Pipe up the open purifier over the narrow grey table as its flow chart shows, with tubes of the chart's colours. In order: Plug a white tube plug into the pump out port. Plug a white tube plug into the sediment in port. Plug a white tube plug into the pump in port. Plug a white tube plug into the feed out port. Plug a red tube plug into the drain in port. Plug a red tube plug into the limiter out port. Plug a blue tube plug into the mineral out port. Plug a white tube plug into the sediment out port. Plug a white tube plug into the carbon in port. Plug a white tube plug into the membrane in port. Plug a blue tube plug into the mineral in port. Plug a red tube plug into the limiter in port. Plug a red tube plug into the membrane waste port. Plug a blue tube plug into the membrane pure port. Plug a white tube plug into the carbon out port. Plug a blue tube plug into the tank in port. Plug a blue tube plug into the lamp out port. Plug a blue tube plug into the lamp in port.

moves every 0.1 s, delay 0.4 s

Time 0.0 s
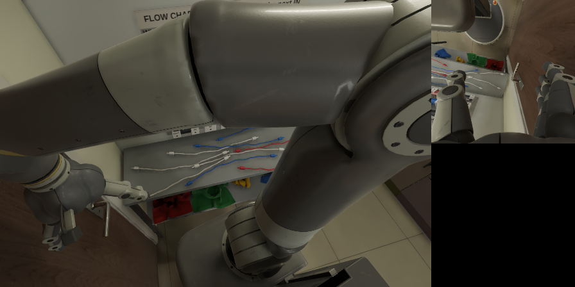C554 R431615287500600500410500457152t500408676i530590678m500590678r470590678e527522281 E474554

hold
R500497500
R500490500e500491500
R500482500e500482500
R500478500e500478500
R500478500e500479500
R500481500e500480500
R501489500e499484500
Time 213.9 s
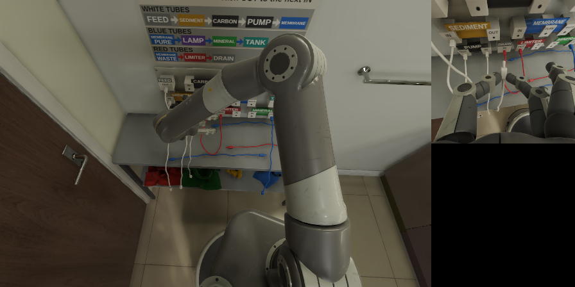C560 R470687389515575564598498479007t500485675i530595676m500515678r470595676e531568330 E522560

R503504522501499500500
R502501513
R501500506
R501500502
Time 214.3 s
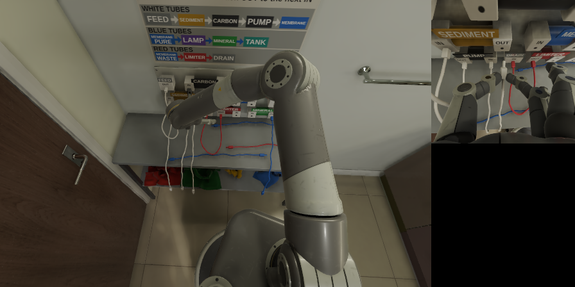C560 R470697407508577563599500487007t500485675i530595676m500515678r470595676e535582336 E522560

hold
hold
hold
hold
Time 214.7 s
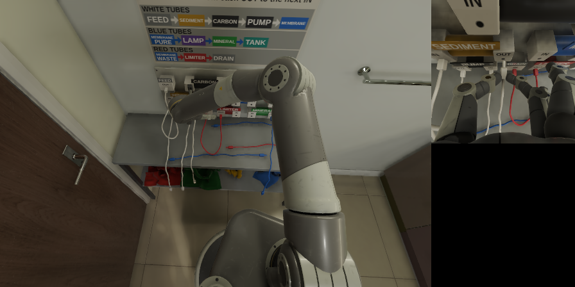C560 R470700415508577564599500488007t500485675i530595676m500515678r470595676e535586338 E522560

hold
hold
hold
hold
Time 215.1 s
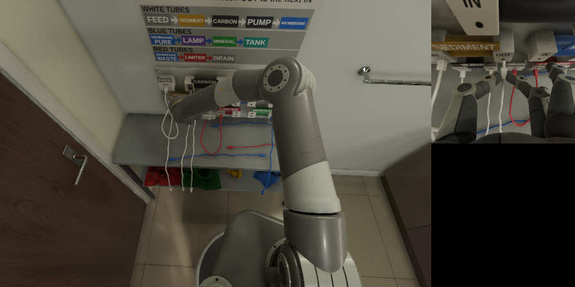C560 R470700415508576564599500488007t500485675i530595676m500515678r470595676e535586338 E522560

hold
hold
hold
hold
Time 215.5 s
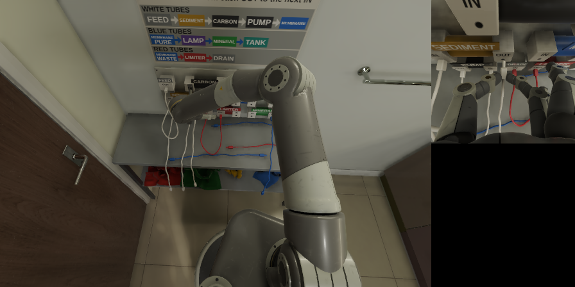C560 R470700415508576564599500488007t500485675i530595676m500515678r470595676e535586338 E522560

hold
hold
hold
hold
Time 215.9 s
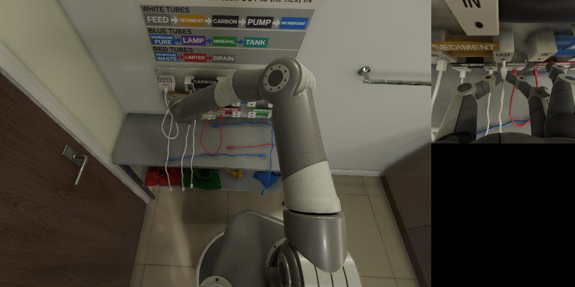C560 R470700415508576564599500488007t500485675i530595676m500515678r470595676e535586338 E522560

hold
hold
hold
hold
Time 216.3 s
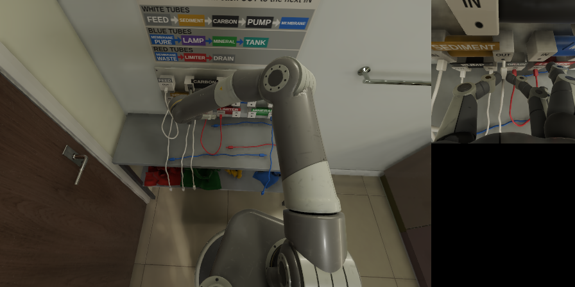C560 R470700415508576564599500488007t500485675i530595676m500515678r470595676e535586338 E522560

hold
hold
hold
hold
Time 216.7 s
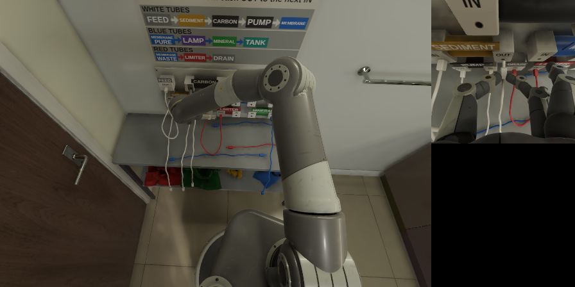C560 R470700415508576564599500488007t500485675i530595676m500515678r470595676e535586338 E522560

hold
hold
hold
hold
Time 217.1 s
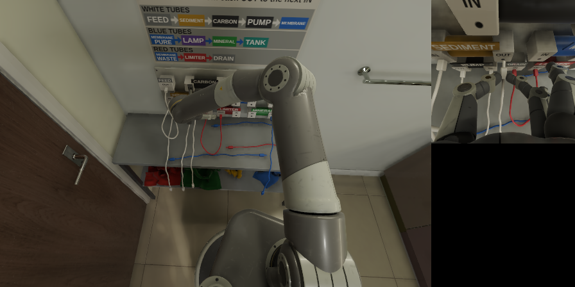C560 R470700415508576564599500488007t500485675i530595676m500515678r470595676e535586338 E522560

R500505503496500501500
R500510506493500501500
R500508507495500501500
R500502505
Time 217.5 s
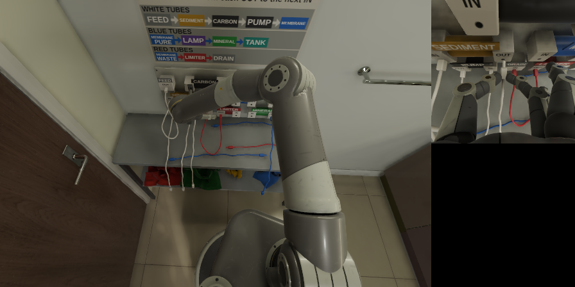C560 R470700415508576564599500488007t500485675i530595676m500515678r470595676e535586338 E522560

R500499504499500500500
R500499505
R500499504
R501498502
